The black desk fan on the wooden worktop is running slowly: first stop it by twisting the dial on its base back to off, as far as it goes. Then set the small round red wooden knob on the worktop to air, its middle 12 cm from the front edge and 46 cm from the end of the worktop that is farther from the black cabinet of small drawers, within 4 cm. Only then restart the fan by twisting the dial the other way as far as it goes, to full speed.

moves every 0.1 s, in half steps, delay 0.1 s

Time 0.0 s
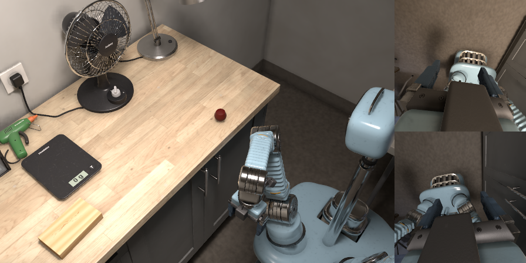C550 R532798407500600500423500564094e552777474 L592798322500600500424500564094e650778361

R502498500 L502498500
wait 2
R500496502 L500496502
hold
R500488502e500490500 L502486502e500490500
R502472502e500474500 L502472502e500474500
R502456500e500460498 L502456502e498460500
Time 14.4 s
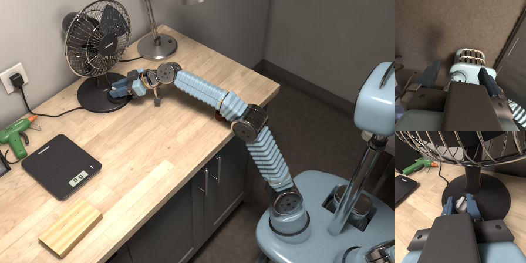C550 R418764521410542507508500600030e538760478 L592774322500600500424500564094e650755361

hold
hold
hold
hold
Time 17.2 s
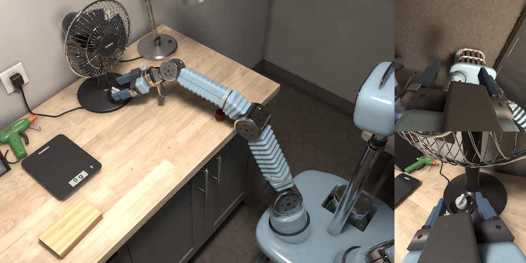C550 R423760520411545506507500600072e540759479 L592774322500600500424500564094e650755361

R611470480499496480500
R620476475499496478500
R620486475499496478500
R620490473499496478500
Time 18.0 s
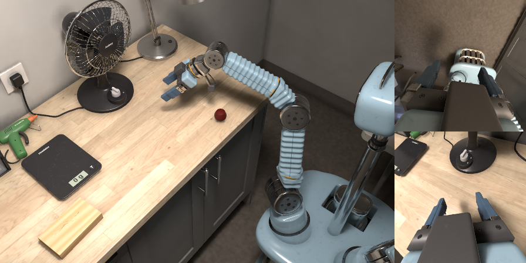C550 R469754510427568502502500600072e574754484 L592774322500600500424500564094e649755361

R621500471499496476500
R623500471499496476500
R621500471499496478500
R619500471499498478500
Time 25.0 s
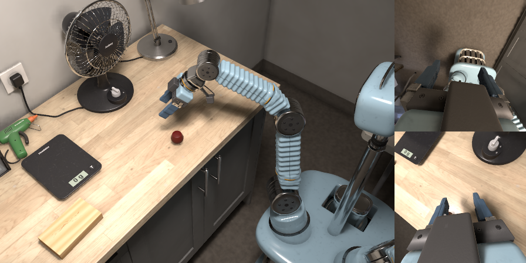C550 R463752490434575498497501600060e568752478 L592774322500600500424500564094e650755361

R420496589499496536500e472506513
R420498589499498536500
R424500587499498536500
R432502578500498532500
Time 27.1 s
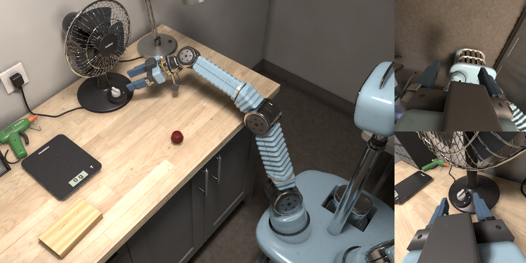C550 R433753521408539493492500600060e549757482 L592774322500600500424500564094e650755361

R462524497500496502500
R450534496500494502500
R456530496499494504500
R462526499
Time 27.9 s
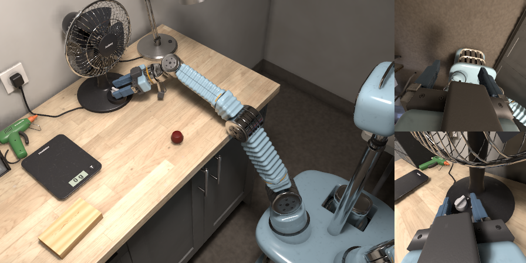C550 R419763520408537488487500599048e534762480 L592774322500600500424500564094e650755361

hold
hold
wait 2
R502496500500500500479
hold
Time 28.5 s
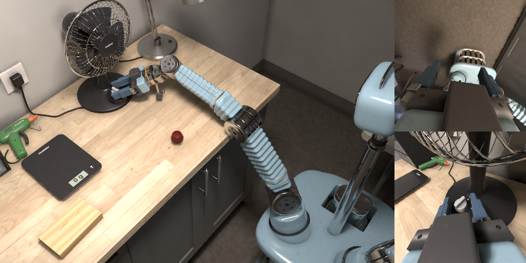C550 R418764520408536487486500599048e533763479 L592774322500600500424500564094e650755361

hold
hold
hold
hold
R504496502500508500495
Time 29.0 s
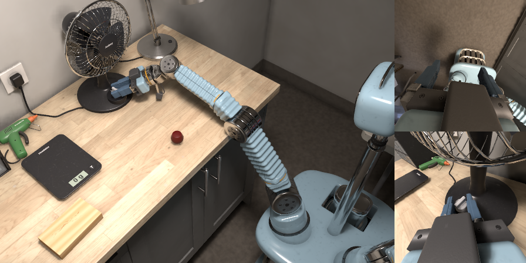C550 R418764520408537487486500599031e532763479 L592774322500600500424500564094e650755361

R504496502500520500500
R504496502500530500500
R503496504500534500500
R503498504500536500500
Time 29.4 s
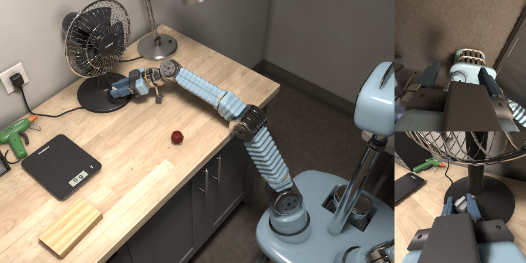C550 R418764520407537498498500600031e537760478 L592774322500600500424500564094e650755361

R503498504500538500500
R503498504500536500500
R504498502500536500500
R504498502502536500500
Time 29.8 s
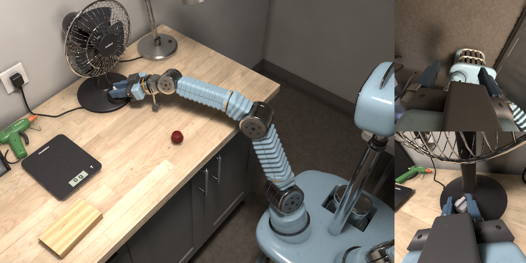C550 R418764521410537523525500597031e544757479 L592774322500600500424500564094e650755361

R504498502502536500500
R504498502500536500500
R504498502500538500500
R504498502500538500500
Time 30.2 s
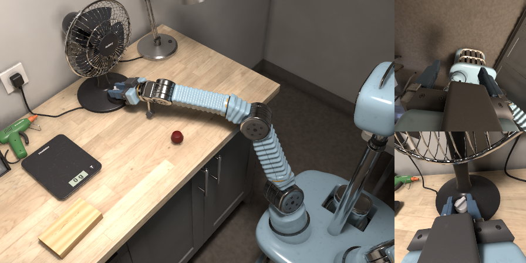C550 R418764522419536546549500587031e542758477 L592774322500600500424500564094e650755361

R504498502500538498500
R504498502500536498500
R504496501500534500500
R504496501500530500500
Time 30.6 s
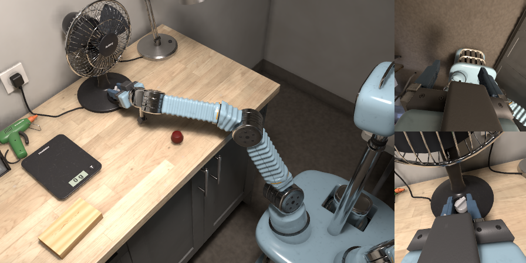C550 R419764522434537565570500571031e535760471 L592774322500600500424500564094e650755361

R504498501500526500500
R502498498500520500500
R502498498
hold
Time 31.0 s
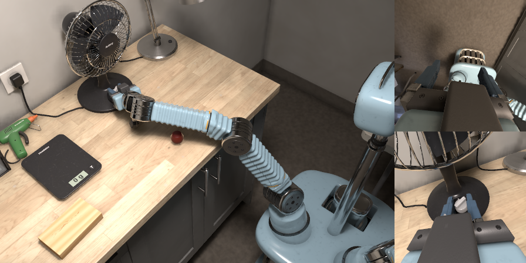C550 R419764523447536577583501556031e526764466 L592774322500600500424500564094e650755361

hold
hold
R500498498500500498513
hold
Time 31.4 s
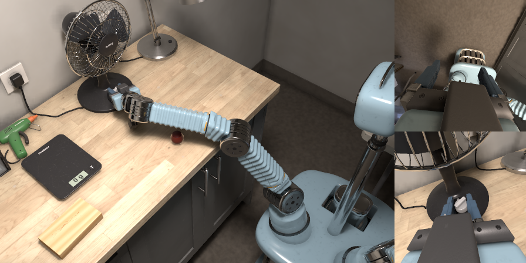C550 R419764523448536577583501555031e526764466 L592774322500600500424500564094e650755361

hold
hold
hold
hold
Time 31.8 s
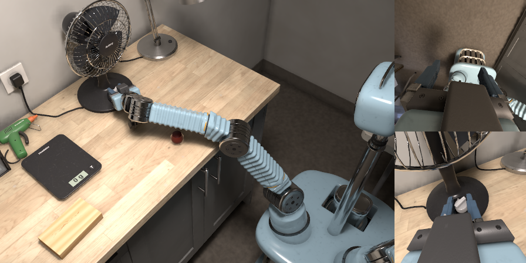C550 R419764523449536578583500555031e525764465 L592774322500600500424500564094e650755361

R502498498
hold
R504496501500496500500
R502496500500486500500
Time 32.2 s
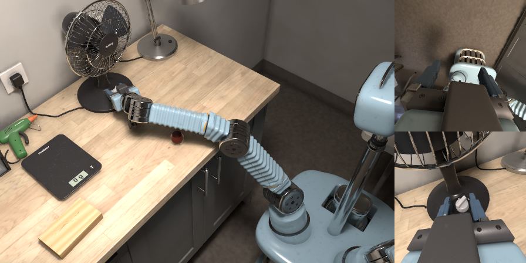C550 R419764522448537577583500555044e525764465 L592774322500600500424500564094e650755361

R502496500500474500500
R500496498500466500500
R500496498500462500500
R500496498500460500500
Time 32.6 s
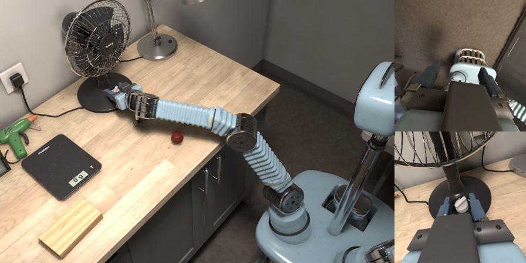C550 R419764522438537569574500567044e532761470 L592774322500600500424500564094e650755361

R502496498498460500500
R501498496498460500500
R501498496500460500500
R502496496500460500500
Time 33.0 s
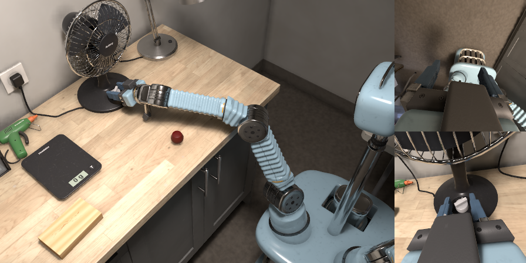C550 R418764522421537549553500585044e541758476 L592774322500600500424500564094e650755361

R502496496500460500500
R502496498500460500500
R502496498500460500500
R502494496498460500500
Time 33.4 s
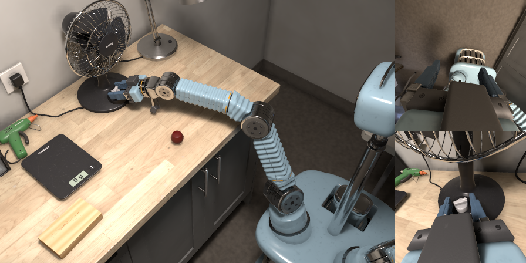C550 R418764521411537526528500596044e544757479 L592774322500600500424500564094e650755361

R501494494500460502500
R501492492500464502500
R501492494500468502500
R502494496500472502500
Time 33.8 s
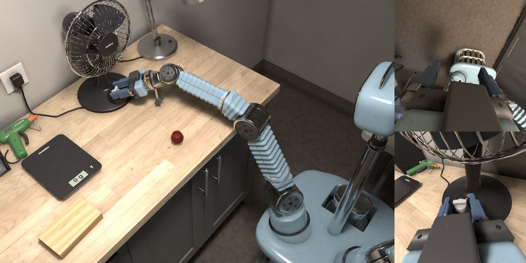C550 R418764521407537502502500600044e539759478 L592774322500600500424500564094e650755361

R502496498500478502500
hold
hold
hold
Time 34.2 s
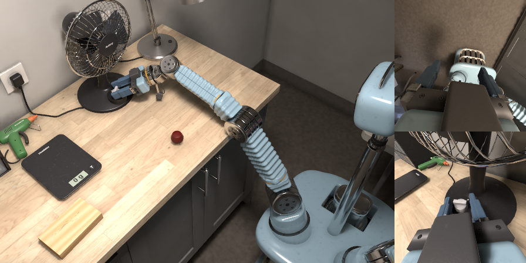C550 R418764520408537488487500599044e532763479 L592774322500600500424500564094e650755361

hold
R502496498
R502496498500498500483
hold
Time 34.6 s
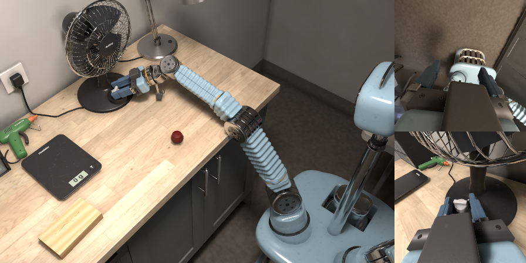C550 R418764520408537488487500599044e533763479 L592774322500600500424500564094e650755361

R502496500500500500500
hold
hold
R502496500500510500494
